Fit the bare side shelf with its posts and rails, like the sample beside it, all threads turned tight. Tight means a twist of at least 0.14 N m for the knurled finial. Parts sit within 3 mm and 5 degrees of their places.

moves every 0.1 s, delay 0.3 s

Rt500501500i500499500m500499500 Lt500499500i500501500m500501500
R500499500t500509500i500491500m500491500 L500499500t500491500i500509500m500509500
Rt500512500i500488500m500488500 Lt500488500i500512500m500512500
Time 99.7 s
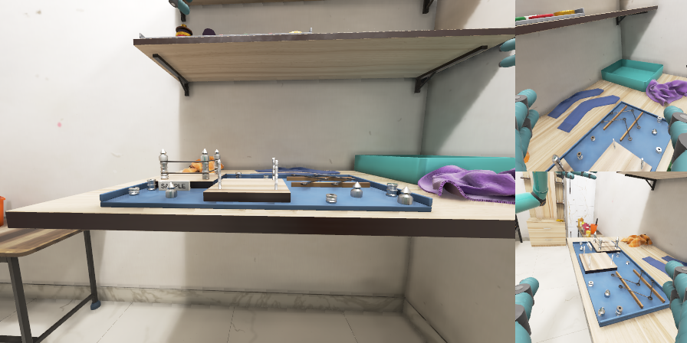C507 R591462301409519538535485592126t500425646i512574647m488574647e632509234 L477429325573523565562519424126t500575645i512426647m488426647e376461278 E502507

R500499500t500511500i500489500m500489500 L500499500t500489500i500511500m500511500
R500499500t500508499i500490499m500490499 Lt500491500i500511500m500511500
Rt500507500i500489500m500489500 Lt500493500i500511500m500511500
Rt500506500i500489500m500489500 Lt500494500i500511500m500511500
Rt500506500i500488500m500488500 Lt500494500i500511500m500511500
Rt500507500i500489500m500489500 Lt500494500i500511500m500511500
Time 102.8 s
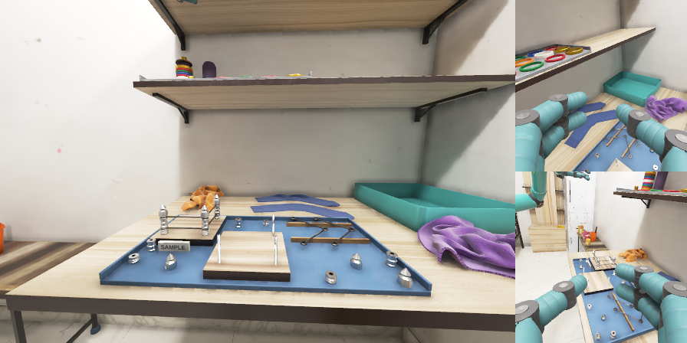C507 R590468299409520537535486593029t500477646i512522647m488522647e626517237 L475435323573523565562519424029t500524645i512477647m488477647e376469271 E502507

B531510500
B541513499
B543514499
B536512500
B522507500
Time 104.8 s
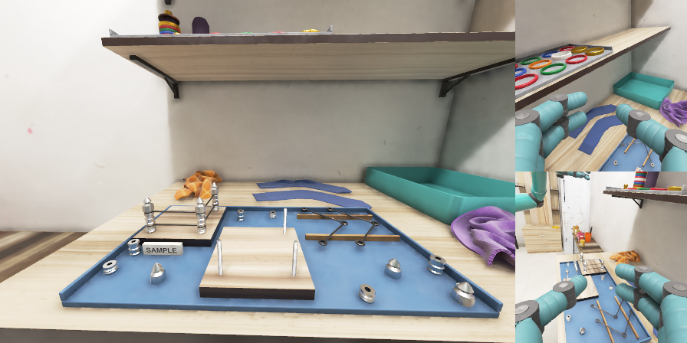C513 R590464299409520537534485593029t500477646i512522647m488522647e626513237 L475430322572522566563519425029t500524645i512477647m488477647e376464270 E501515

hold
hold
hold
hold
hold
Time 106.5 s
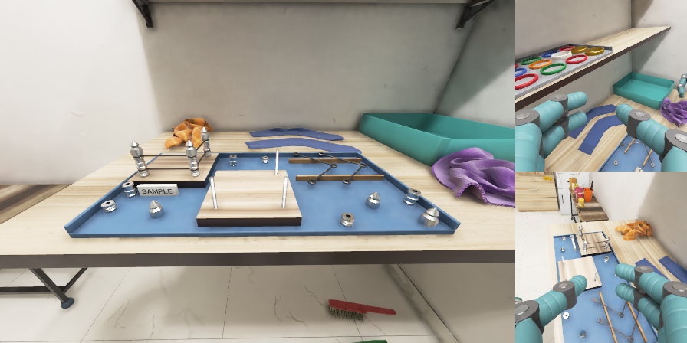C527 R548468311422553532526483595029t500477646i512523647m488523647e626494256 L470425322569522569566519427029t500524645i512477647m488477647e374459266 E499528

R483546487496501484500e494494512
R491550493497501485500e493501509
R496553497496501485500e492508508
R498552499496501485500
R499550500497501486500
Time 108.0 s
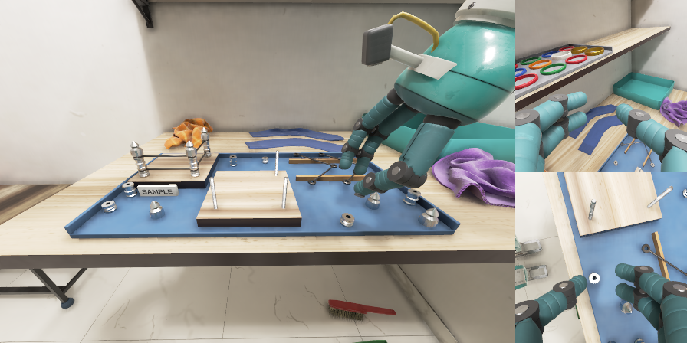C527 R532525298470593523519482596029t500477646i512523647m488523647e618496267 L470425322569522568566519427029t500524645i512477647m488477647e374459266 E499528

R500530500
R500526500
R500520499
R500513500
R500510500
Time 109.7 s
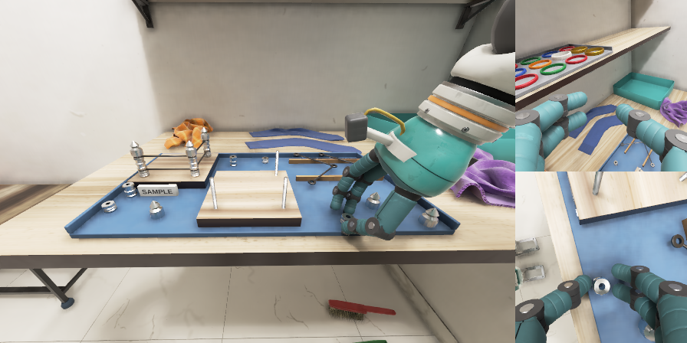C527 R532543298470592523519482596019t500482646i512518647m488518647e618504260 L470425322569522568566519427029t500524645i512477647m488477647e374459266 E499528

Ri500494500m500499500
Ri500494499
Ri500494499
Rt500503499i500499500m500498499
Rt500506498i500498499m500495498
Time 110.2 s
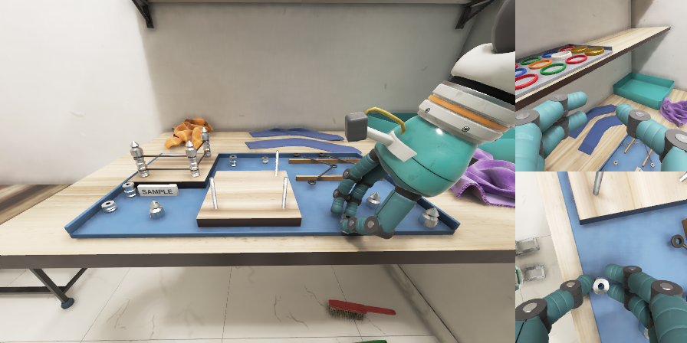C527 R532543298470592523519482596012t500483646i512511647m488513647e618504260 L470425322569522568566519427029t500524645i512477647m488477647e374459266 E499528

Rt500509496i500497498m500493497
Rt500511496i500495498m500492498
R500497501m500493498
R500491501i500498499
R500484501m500491497
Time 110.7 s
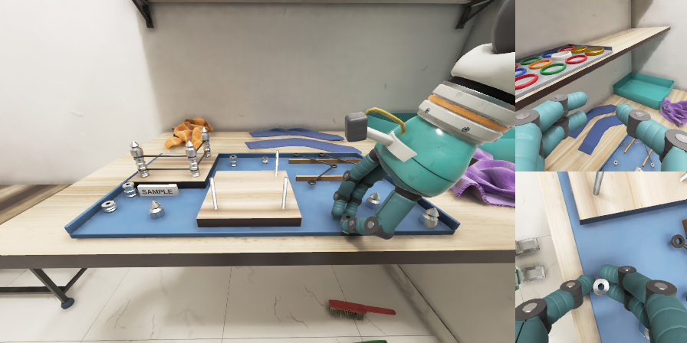C527 R532543298470593523519482596008t500484646i512506646m488512646e618504260 L470425322569522568566519427029t500524645i512477647m488477647e374459266 E499528

R500478500t500507497i500499499m500489496
R500480500i500499500e498494508
hold
hold
hold
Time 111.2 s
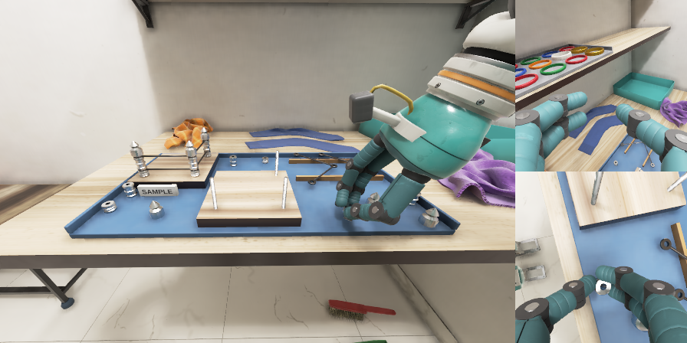C527 R532536298470592524519482596004t500487645i512503644m488514647e618501262 L470425322569522568566519427029t500524645i512477647m488477647e374459266 E499528

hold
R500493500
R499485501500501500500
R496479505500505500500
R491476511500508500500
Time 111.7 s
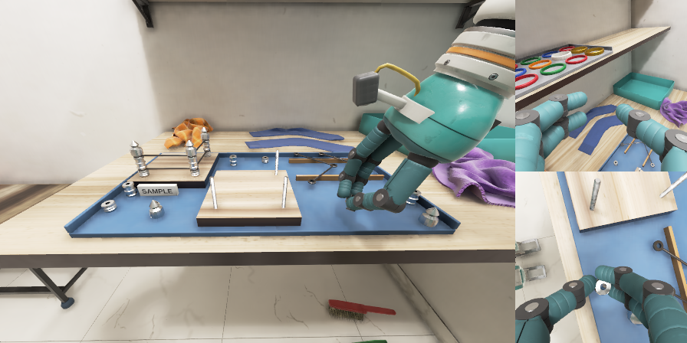C527 R532533298470593523519482596004t500487645i512502644m488514647e618500263 L470425322569522568566519427029t500524645i512477647m488477647e374459266 E499528

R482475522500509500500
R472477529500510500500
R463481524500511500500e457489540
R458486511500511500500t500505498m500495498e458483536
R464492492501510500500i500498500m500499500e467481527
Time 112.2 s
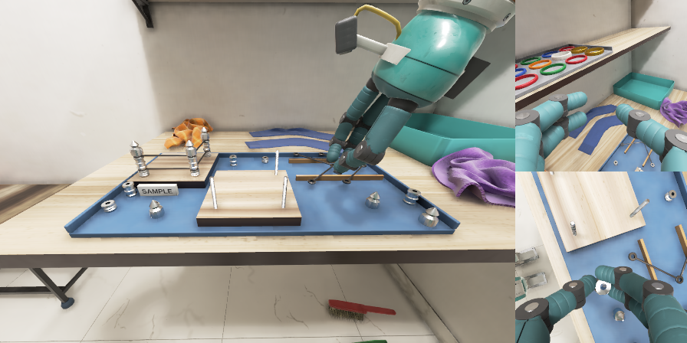C527 R526521305473593527531482593003t500487645i512502644m488513647e611496273 L470425322569522569566519427029t500524645i512477647m488477647e374459266 E499528

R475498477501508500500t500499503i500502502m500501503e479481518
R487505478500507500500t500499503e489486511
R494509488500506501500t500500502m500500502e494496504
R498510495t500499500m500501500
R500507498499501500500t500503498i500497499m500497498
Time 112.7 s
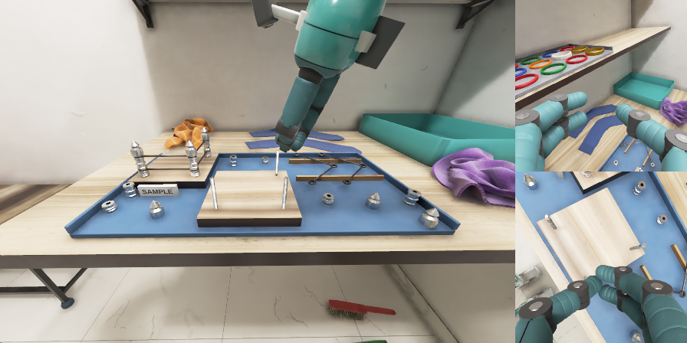C527 R509517304479592532547481586000t500492644i512503646m488505645e592488290 L470425322569522569566519427029t500524645i512477647m488477647e374459266 E499528

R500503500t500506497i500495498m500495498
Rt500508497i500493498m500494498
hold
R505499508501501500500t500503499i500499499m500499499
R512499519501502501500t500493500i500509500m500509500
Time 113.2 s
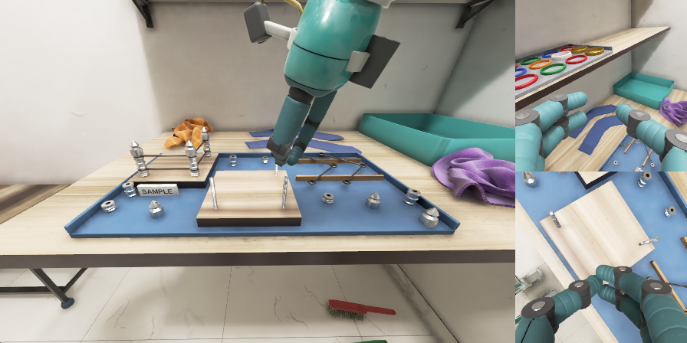C527 R508520302480593532551482584000t500494644i512503646m488503645e591488291 L470425322569522568566519427029t500524645i512477647m488477647e374459266 E499528

R522499525502504502500t500485501i500513500m500518501
R531499527504505503500t500483501i500518501m500518501
R536501517505506503500i500515501
R536504503505507503500
R528508496505507503500
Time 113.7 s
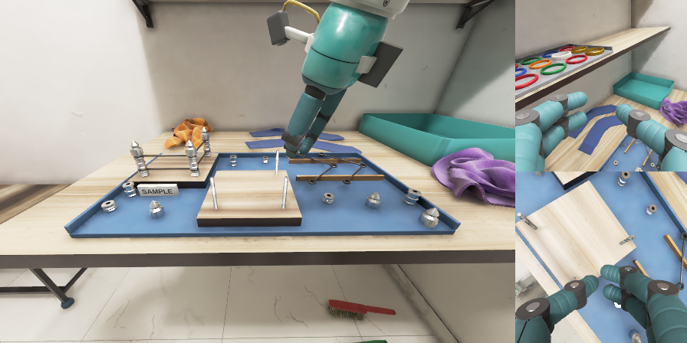C527 R515520310480591535555481581009t500485645i512510646m488513646e597487288 L470425322569522568566519427029t500524645i512477647m488477647e374459266 E499528

R518513495504506503500
R508513497503505502500m500501500
R502511498
R500506500
hold
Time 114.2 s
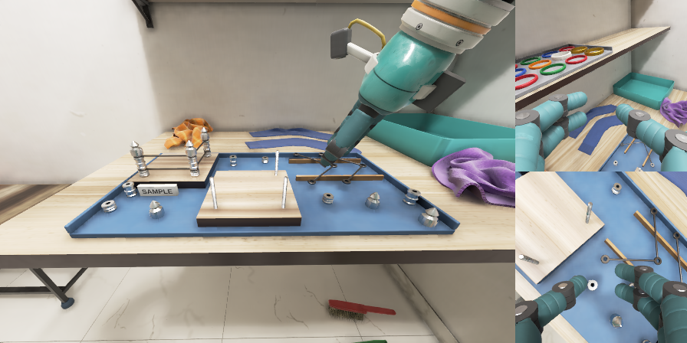C527 R529524312480587545565478572029t500477645i512522647m488522646e613487276 L470425322569522568566519427029t500524645i512477647m488477647e374459266 E499528

hold
R500513499
R500526499
R500528500
R500525500
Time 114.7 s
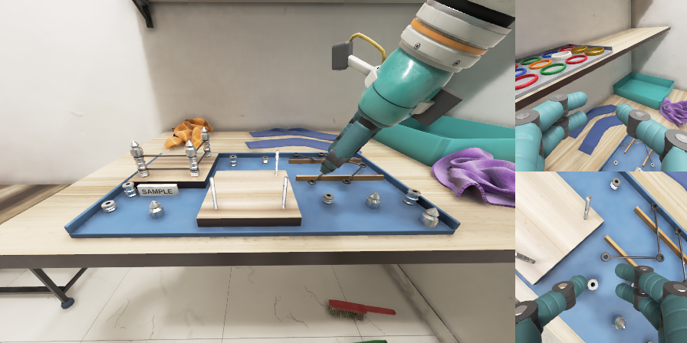C527 R529527312480586546566477571029t500477645i512522647m488522646e614489274 L470425322569522568566519427029t500524645i512477647m488477647e374459266 E499528

R500519500
R500513500
R500509500
R500508499
R500505500
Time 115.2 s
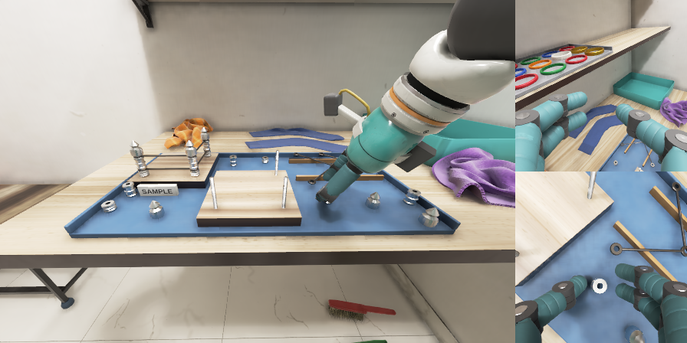C527 R529540312480587546566478571029t500477645i512523647m488522646e614496271 L470425322569522568566519427029t500524645i512477647m488477647e374459266 E499528

R500502500
hold
Rt500499501
Rt500502501i500495500m500496500
Rt500503501m500495500
Rt500504500i500495500
Rt500505500i500495500m500495500
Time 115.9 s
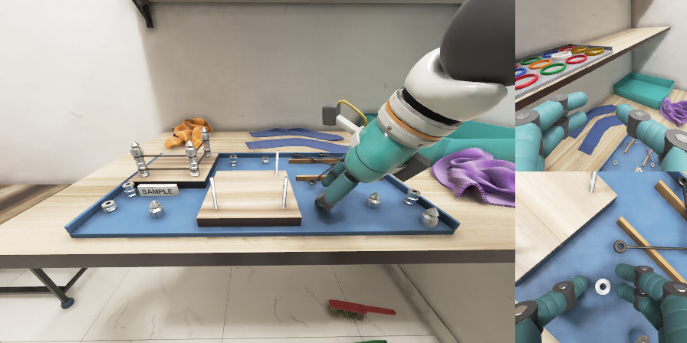C527 R529542311480586546566478571028t500477645i512523647m488522646e614497270 L470425322569522568566519427029t500524645i512477647m488477647e374459266 E499528

Rt500505500i500495500m500495500
Rt500505500i500495500m500495500
Rt500505500i500495500m500495500
Rt500505500i500495500m500495500
Rt500501500i500494500m500499500
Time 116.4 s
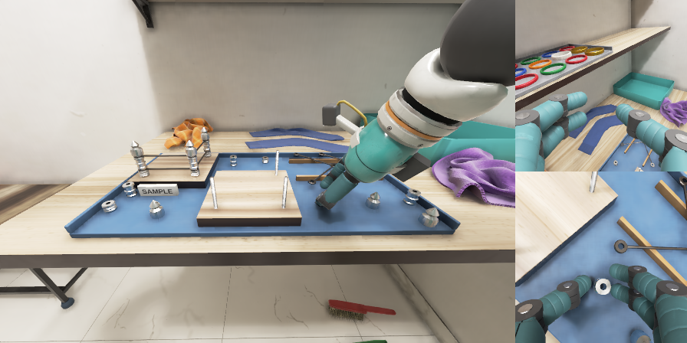C527 R529542311479587546566478571017t500482645i512516647m488516647e614497270 L470425322569522568566519427029t500524645i512477647m488477647e374459266 E499528

Ri500494500
Rt500499499i500494499m500500499
Rt500504499i500499499m500496499
Rt500508498i500498498m500494498
Rt500511496i500497497m500492497
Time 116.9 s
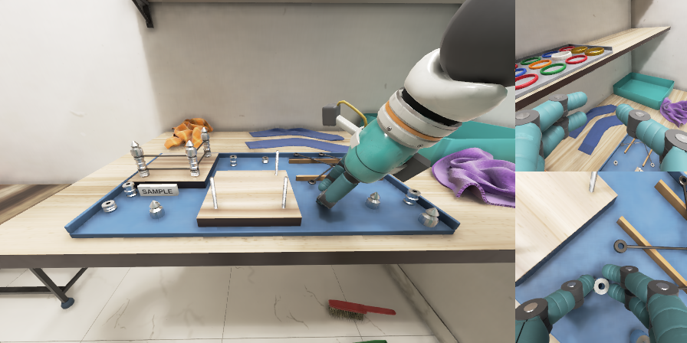C527 R529542311480587546566478571010t500484646i512508647m488514647e614498270 L470425322569522568566519427029t500524645i512477647m488477647e374459266 E499528

R501500500m500491497
R500495500t500505498i500499500m500493498
R500488500t500502499i500502501m500493498
R500480500
R500477500t500502500i500502501
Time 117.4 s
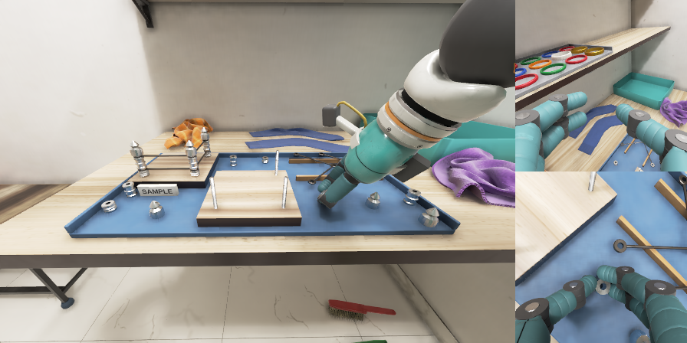C527 R529542311480587546566478571004t500487645i512504644m488514647e614497269 L470425322569522568566519427029t500524645i512477647m488477647e374459266 E499528

R500485501m500494498
R500495500
hold
hold
R499494500
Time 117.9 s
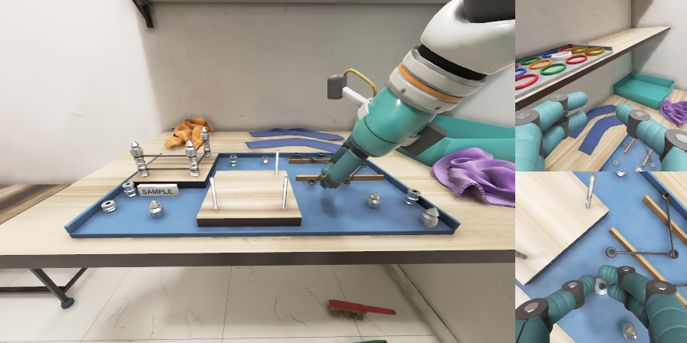C527 R529534311480587546566478571007t500486646i512505645m488513647e614493272 L470425322569522569566519427029t500524645i512477647m488477647e374459266 E499528

R499487501
R497480502
R492476503
R480474506
R469474508
